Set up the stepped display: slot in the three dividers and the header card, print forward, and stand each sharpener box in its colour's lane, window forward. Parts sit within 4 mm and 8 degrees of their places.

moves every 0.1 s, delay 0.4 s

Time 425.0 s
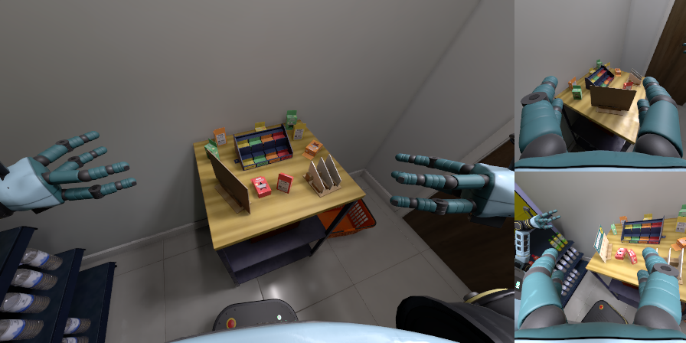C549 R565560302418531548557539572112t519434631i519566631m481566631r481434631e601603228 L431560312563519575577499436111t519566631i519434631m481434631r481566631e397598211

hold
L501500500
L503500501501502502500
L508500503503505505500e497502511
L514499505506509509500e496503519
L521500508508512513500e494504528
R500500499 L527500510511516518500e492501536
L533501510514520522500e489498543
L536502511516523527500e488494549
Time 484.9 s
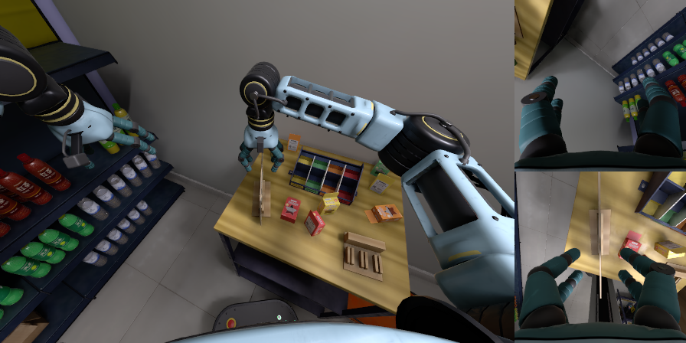C549 R504595341503600500600497496053t519466631i519535631m481535631r481465631e573553312 L423569327494594533405504469111t519566631i519434631m481434631r481566631e380551259

R501505499t500505500i500495500m500495500r500505500
R501502499t500505500i500494500m500494500r500505500
Rt500505500i500494500m500494500r500505500
Rt500505500i500494500m500494500r500505500
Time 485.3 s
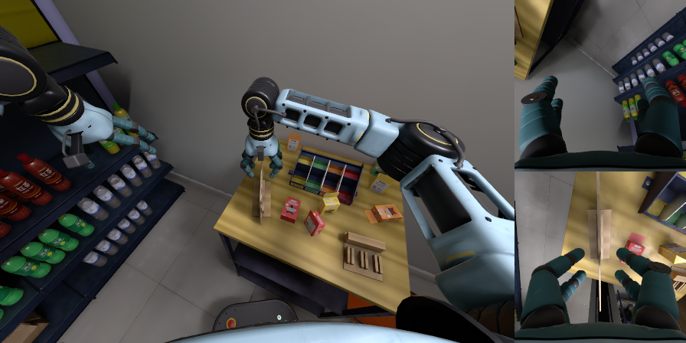C549 R505602341503600500600497496040t519473631i519529631m481529631r481471631e573556311 L423569327494594533405504469111t519566631i519434631m481434631r481566631e380551258

Rt500505500i500494500m500494500r500505500
Rt500505500i500494500m500494500r500505500
Rt500505500i500494500m500494500r500505500
Rt500505500i500494500m500494500r500505500
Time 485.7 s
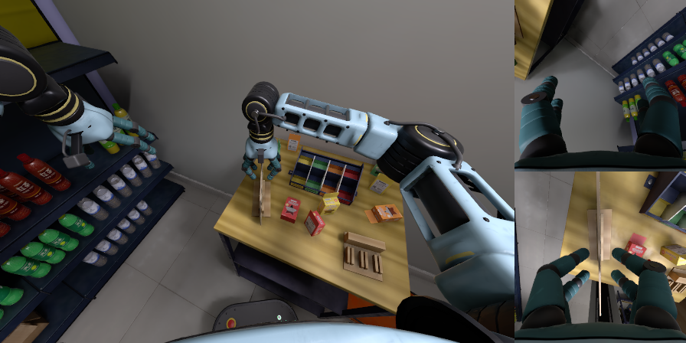C549 R505603341503600500600497496029t519478631i519523631m481523631r481477631e573556311 L423569327493594533405504469111t519566631i519434631m481434631r481566631e380551259

Rt500505500i500494500m500494500r500505500
Rt500505500i500494500m500494500r500505500
Rt500505500i500494500m500494500r500505500
Rt500505500i500494500m500494500r500505500
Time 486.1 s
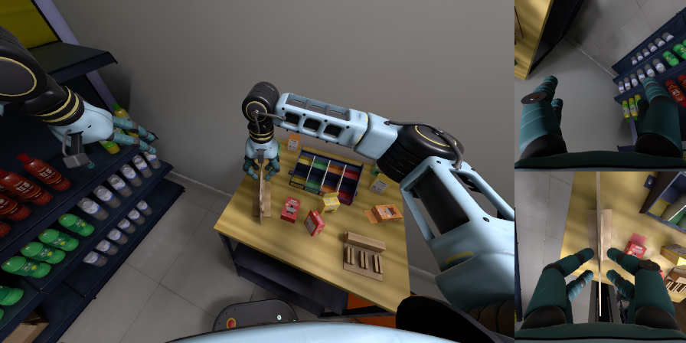C549 R505603341503600500600497496014t519485631i519515631m481516631r481483631e573556311 L423569327493594533405504469111t519566631i519434631m481434631r481566631e380551259

Rt500505500i500495500m500494500r500505500
Rt500500499i500499500m500499500r500505500
Rt500500499i500500499r500505500
Rt500506498i500492497m500492497r500505498
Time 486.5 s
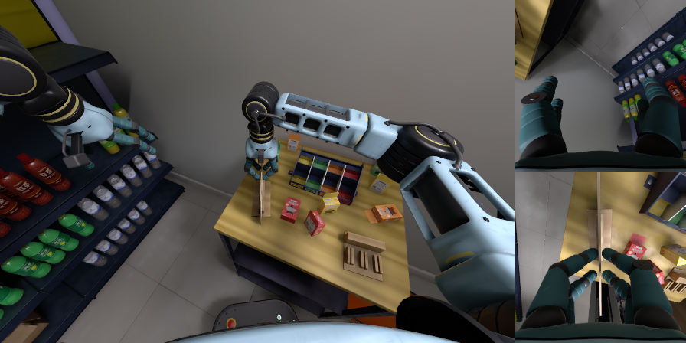C549 R505603341503600500600497496002t519491631i519509631m481510631r481488631e573556311 L423569327493594533405504469111t519566631i519434631m481434631r481566631e380551259

Rt500509497i500487494m500487494r500508495
Rt500510496i500485493m500485493r500510494
hold
Rm500487494r500511495
hold
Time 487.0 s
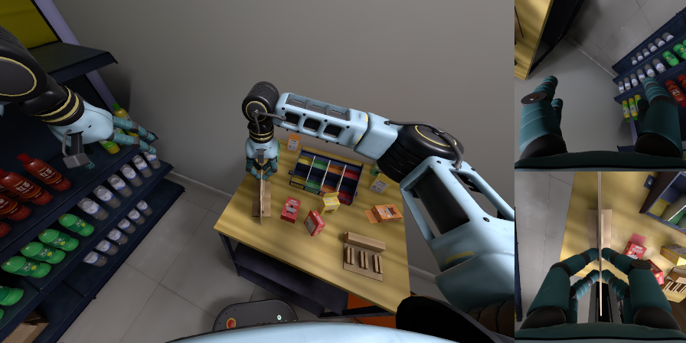C549 R505603341503600500600497496000t519493631i519507632m481507632r481492632e573556311 L423569327493594533405504469111t519566631i519434631m481434631r481566631e380551259

hold
R502498499
R502495499
R501490499
